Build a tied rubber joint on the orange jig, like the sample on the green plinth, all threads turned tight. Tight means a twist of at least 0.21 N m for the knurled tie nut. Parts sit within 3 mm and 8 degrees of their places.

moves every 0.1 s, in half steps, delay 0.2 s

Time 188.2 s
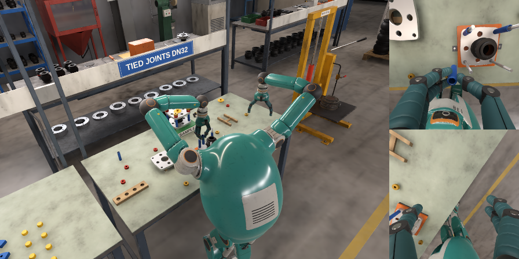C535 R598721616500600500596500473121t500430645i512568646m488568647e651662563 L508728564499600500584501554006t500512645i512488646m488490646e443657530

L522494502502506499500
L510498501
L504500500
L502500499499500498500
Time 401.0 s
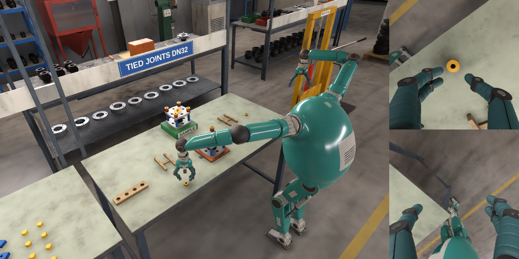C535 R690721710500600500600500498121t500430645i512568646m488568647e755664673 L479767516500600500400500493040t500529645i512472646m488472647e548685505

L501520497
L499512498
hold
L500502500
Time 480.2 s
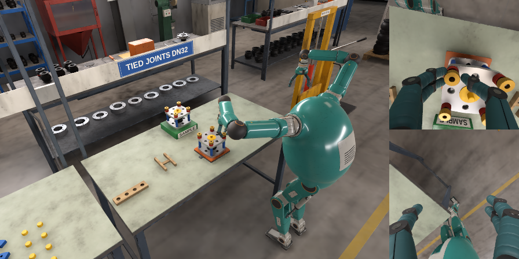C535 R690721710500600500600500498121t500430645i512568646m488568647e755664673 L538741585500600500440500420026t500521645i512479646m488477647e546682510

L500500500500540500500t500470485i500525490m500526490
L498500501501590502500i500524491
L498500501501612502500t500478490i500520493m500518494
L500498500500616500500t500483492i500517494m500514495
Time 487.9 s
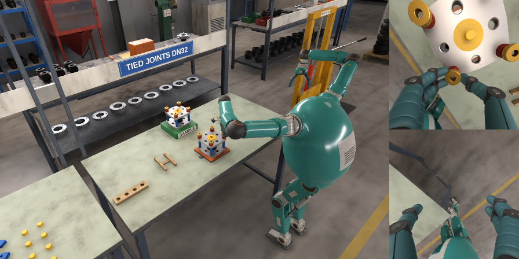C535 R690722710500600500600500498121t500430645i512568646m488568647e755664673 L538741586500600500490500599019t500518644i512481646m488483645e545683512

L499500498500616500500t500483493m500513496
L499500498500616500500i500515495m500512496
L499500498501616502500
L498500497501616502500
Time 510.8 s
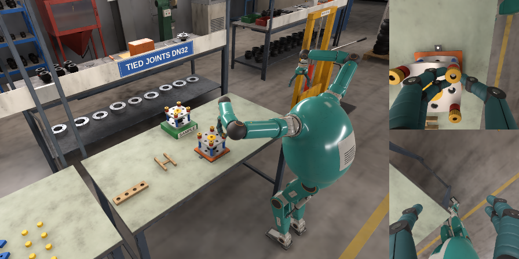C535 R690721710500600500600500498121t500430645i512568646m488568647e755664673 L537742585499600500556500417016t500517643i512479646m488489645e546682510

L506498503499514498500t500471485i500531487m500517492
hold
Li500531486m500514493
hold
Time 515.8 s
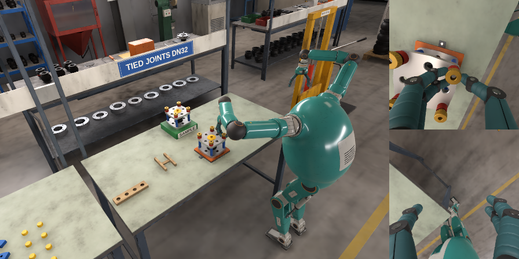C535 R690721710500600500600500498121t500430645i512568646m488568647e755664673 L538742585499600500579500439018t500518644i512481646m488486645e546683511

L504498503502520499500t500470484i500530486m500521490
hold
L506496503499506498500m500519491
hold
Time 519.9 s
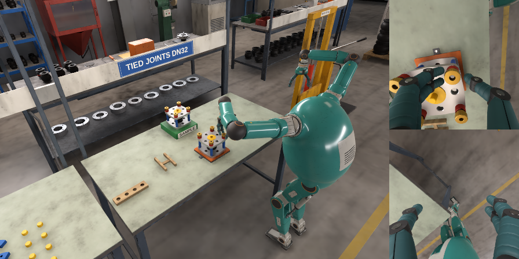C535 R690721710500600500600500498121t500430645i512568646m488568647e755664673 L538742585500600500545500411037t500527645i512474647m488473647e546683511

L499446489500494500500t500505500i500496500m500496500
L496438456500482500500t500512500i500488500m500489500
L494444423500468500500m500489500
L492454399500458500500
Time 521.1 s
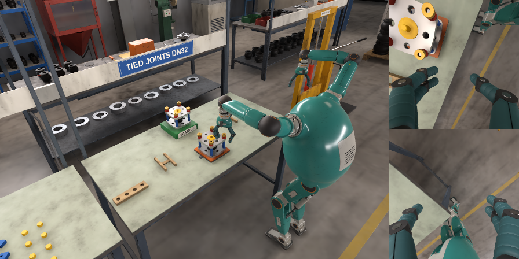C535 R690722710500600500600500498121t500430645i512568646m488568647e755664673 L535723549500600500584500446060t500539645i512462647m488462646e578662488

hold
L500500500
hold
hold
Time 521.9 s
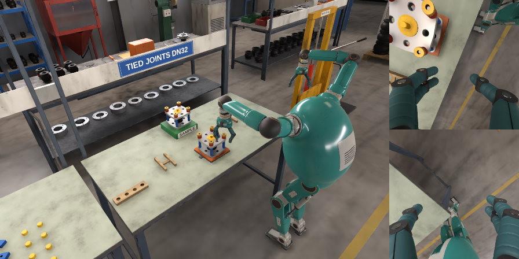C535 R690721710500600500600500498121t500430645i512568646m488568647e755664673 L535722548500600500584500446060t500539645i512462647m488462646e578664487

hold
hold
hold
hold
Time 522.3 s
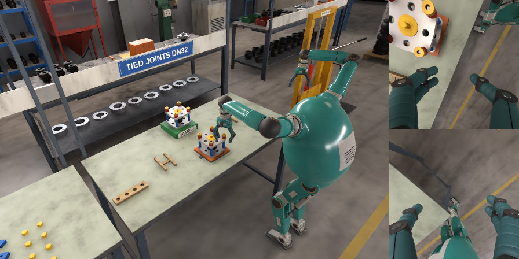C535 R690721710500600500600500498121t500430645i512568646m488568647e755664673 L535722548500600500584500446060t500539645i512462647m488462646e578664487

done
